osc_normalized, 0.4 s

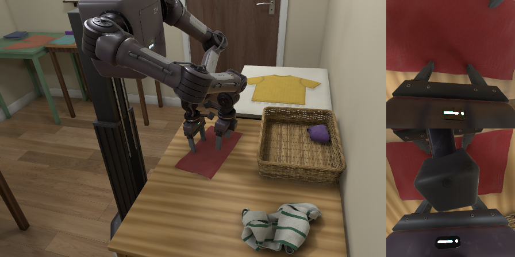R 367 31 62, -13 3 -99, 20 98 0, 82. L 251 52 15, 13 -3 -99, -19 -98 0, 82. Base. Camera 620 -1000 820, -29 79 -54, 95 30 -8

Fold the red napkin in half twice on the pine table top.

[0.000, 0.000, 0.000, 0.000, 0.000, 0.000, -0.48, 0.001, 0.003, -0.006, 0.000, 0.000, 0.000, -0.31, 0.000, 0.000, 0.000]
